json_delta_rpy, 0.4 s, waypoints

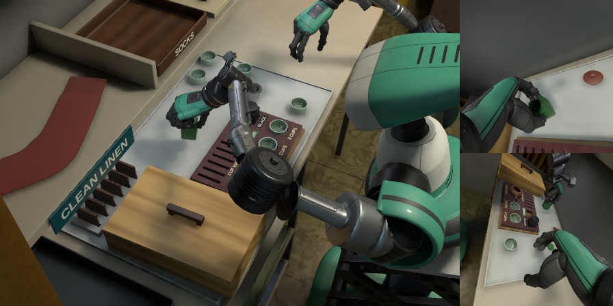R 413 -322 960, 0 1 -100, 58 82 0, 62, tips 15 8 125, 24 85 125, 6 85 125, -10 40 66, -21 39 60. L 638 5 902, 10 -6 -99, -96 -28 -8, 35, tips 15 -21 124, 24 -71 125, 6 -71 125, -10 -42 56, -22 -41 51. Base. Camera 202 840 1866, 24 -61 -76, -93 -36 0

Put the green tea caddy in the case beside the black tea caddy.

{"right": {"position": {"x": -0.4, "y": 0.3, "z": -0.2}, "rotation": {"roll": 0.0, "pitch": 0.0, "yaw": -0.6}, "thumb": {"thumb_x": 0.1, "thumb_y": -0.2, "thumb_z": 0.0}, "index": {"index_x": 0.0, "index_y": 0.2, "index_z": 0.0}, "middle": {"middle_x": 0.0, "middle_y": 0.2, "middle_z": 0.0}, "ring": {"ring_x": 0.0, "ring_y": 0.0, "ring_z": -0.5}, "little": {"little_x": 0.3, "little_y": 0.1, "little_z": -0.3}}, "left": {"position": {"x": -85.7, "y": -48.1, "z": 8.9}, "rotation": {"roll": -2.2, "pitch": -2.5, "yaw": -13.0}, "grip": 0.21, "thumb": {"thumb_x": 1.8, "thumb_y": -19.8, "thumb_z": -4.7}, "index": {"index_x": -1.1, "index_y": 10.1, "index_z": -2.1}, "middle": {"middle_x": -0.6, "middle_y": 8.9, "middle_z": -2.8}, "ring": {"ring_x": 0.0, "ring_y": -2.0, "ring_z": -1.0}, "little": {"little_x": 0.3, "little_y": -0.1, "little_z": -0.5}}, "base": {"forward": -0.3, "left": -0.2, "turn_left": 0.0}}
